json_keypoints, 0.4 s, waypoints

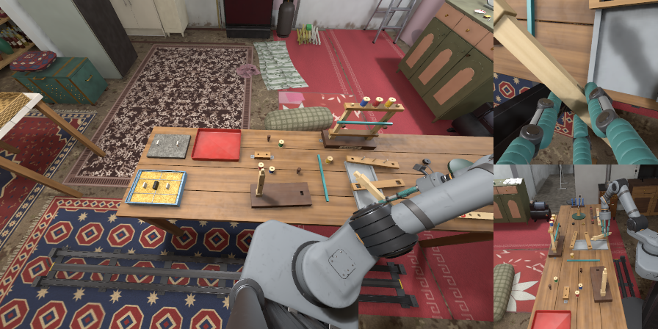R 409 -294 157, -13 34 -93, 88 -40 -27, 33. Base. Camera 4 190 855, 49 17 -86, 32 -95 0
{"arm": {"points": [425.4, -334.9, 268.8, 386.4, -283.4, 164.3, 432.6, -304.3, 150.0]}, "base": [0.0, 0.0, 0.000]}

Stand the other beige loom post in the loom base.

{"arm": {"points": [433.2, -291.8, 286.2, 396.2, -216.0, 198.1, 422.2, -242.6, 175.1]}, "base": [0.0, 0.2, 0.000]}
